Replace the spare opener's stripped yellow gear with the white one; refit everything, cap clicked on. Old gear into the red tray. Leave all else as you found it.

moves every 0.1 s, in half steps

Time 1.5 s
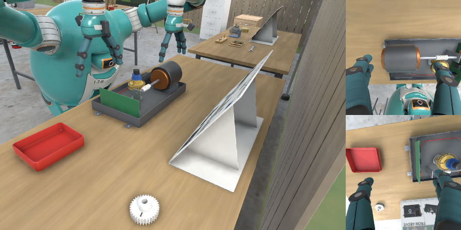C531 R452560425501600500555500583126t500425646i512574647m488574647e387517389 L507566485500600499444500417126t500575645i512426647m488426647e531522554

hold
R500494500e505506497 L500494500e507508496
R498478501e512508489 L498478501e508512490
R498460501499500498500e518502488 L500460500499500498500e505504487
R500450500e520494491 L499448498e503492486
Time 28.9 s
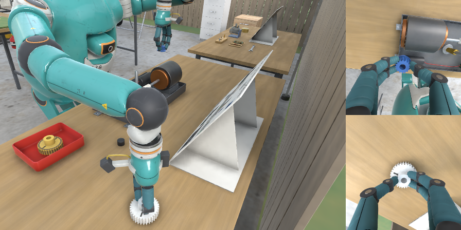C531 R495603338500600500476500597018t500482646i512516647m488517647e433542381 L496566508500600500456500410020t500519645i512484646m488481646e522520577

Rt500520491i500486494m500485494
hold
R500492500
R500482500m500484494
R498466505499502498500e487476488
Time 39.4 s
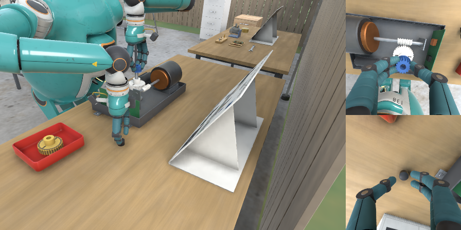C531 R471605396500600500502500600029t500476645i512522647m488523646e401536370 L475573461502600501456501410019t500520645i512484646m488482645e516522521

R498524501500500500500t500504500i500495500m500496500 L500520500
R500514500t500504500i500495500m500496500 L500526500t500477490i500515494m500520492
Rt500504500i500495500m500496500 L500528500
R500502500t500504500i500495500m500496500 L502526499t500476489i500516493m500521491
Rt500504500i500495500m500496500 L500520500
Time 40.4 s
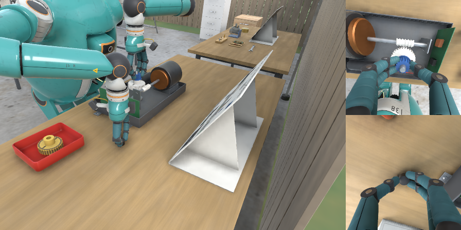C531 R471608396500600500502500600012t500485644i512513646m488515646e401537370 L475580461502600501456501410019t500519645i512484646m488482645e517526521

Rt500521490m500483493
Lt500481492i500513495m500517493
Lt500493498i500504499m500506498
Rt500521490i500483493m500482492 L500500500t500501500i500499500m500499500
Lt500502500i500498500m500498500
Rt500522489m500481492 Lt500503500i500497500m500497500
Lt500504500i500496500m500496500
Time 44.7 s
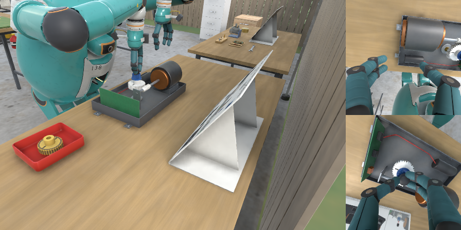C531 R474576460500600504502496600011t500486644i512512646m488515645e446529389 L496564508500600500456500410069t500544645i512458647m488457647e522520577

hold
hold
R499508498
R499502498
R500496500
R500492500 L500498500
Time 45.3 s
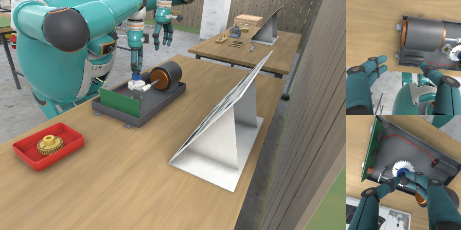C531 R474576460500600504502496600011t500485644i512512646m488515645e446528390 L496564508500600500456500410069t500544645i512458647m488457647e522520577

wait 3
R500496500t500512495i500490496m500489496
R500498500t500500499i500499500m500499500
R500500500t500499500i500501500m500501500
Rt500498500i500503500m500503500
Rt500497500i500504500m500504500
Rt500492500i500511500m500508500
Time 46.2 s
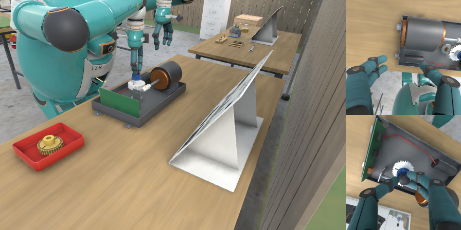C531 R474575460500600504502496600017t500482645i512515647m488518646e446528390 L496564508500600500456500410069t500544645i512458647m488457647e522520577

Rt500482500i500522499m500518500
R500498500t500476500i500526499m500524500
R499484498t500475501i500525500m500525501
R499468498m500516500
R498458496
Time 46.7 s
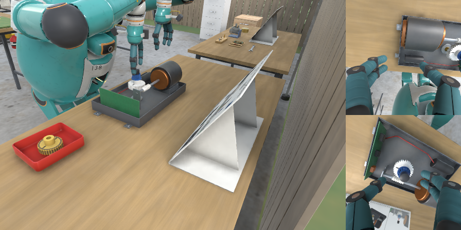C531 R474572460500600504502496600074t500454646i512545647m488545647e445526390 L496564508500600500456500410069t500544645i512458647m488457647e522520577

R495454489
R482458473498500501500e471466483
R470464457e454472471
R458472443497500499500
R454478436
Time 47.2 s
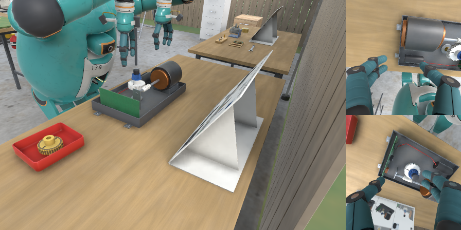C531 R466561449501600503502497600080t500451646i512548647m488548646e435520384 L496564508500600500456500410069t500544645i512458647m488457647e522520577

R458484438496500502500
R465486448
R471490461
R478494469498500501500
R485496479496500500500
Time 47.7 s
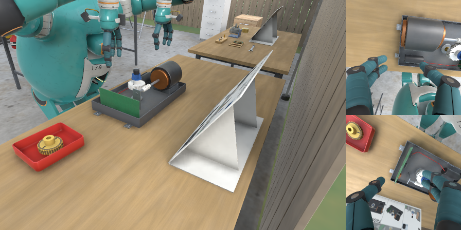C531 R458558438500600501502499600080t500451646i512548647m488548646e419518376 L496564508500600500456500410069t500544645i512458647m488457647e522520577

R491496487
R496498493
R499500498
hold
hold
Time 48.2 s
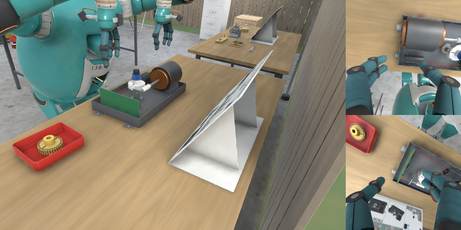C531 R457557436500600500502500600080t500451646i512548647m488548646e417518376 L496564508500600500456500410069t500544645i512458647m488457647e522520577

hold
hold
hold
hold
hold
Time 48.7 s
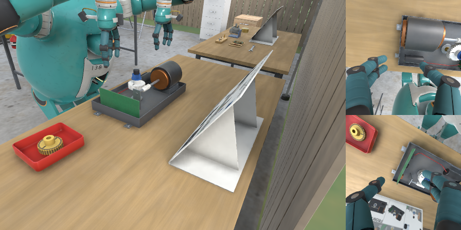C531 R457557436500600500502500600080t500451646i512548647m488548646e417518376 L496564508500600500456500410069t500544645i512458647m488457647e522520577

done
